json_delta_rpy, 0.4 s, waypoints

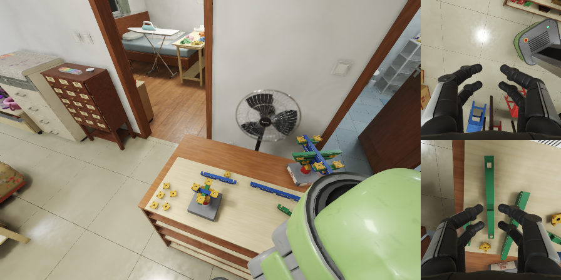R 48 -632 906, 1 0 -100, 55 84 0, 25, tips 18 -21 147, 18 21 147, -18 21 147, -18 -21 147. L 327 498 1046, 0 0 -100, -55 -84 0, 31, tips 18 24 146, 18 -23 146, -18 -24 147, -18 24 146. Base. Head -25 45. Camera 105 -35 1684, 64 -30 -70, -42 -91 0

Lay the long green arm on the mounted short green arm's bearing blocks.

{"right": {"position": {"x": 1.0, "y": -1.7, "z": -52.5}, "rotation": {"roll": 0.2, "pitch": 0.6, "yaw": 0.0}, "index": {"index_x": 0.0, "index_y": -0.3, "index_z": 0.3}, "middle": {"middle_x": 0.0, "middle_y": -0.5, "middle_z": -0.3}, "ring": {"ring_x": 0.0, "ring_y": 0.5, "ring_z": -0.2}}, "left": {"position": {"x": 0.0, "y": -0.1, "z": 0.1}, "thumb": {"thumb_x": 0.0, "thumb_y": 0.0, "thumb_z": 0.1}, "index": {"index_x": 0.0, "index_y": -0.1, "index_z": -0.1}, "middle": {"middle_x": 0.0, "middle_y": -0.1, "middle_z": -0.1}, "ring": {"ring_x": 0.0, "ring_y": -0.3, "ring_z": -0.1}}, "base": {"forward": 0.0, "left": -0.1, "turn_left": 0.0}, "head": {"pan": 0.1, "tilt": 0.0}}
